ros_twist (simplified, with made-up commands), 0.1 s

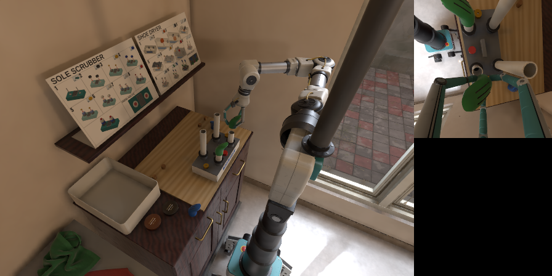R 350 -345 215, 17 8 -98, 76 -65 8, 33, tips 0 -21 198, 20 12 199, -21 13 199. Base. Camera 44 551 1019, 33 -64 -69, -89 -46 0

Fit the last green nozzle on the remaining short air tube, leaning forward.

twist: {linear: {x: -0.004, y: 0.030, z: -0.036}, angular: {x: -0.08, y: -0.02, z: 0.13}}
gripper: {position: 0.018}
thumb: {thumb_x: 0.000, thumb_y: 0.000, thumb_z: 0.000}
index: {index_x: 0.000, index_y: 0.000, index_z: 0.000}
middle: {middle_x: 0.000, middle_y: 0.000, middle_z: 0.000}
cmd_vel: {linear: {x: 0.000, y: 0.000}, angular: {z: 0.00}}
